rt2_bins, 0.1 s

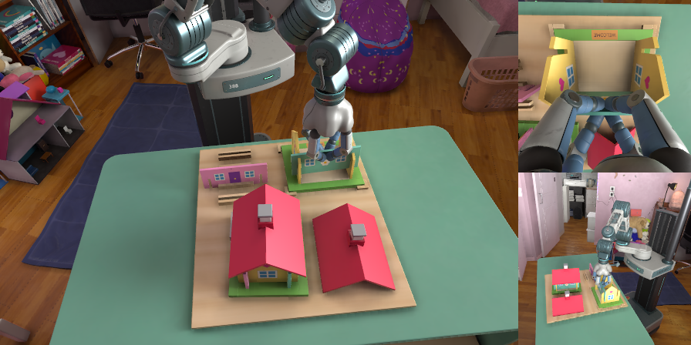R 514 104 111, 3 5 -100, 87 48 5, 6, tips 0 -12 155, 12 0 155, 0 13 155, -13 0 155. Camera 970 -201 683, -61 19 -77, 35 94 -5

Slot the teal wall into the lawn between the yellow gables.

0 128 128 126 126 129 128 255 128 128 128 128 128 128 128 128 128 128 128 128
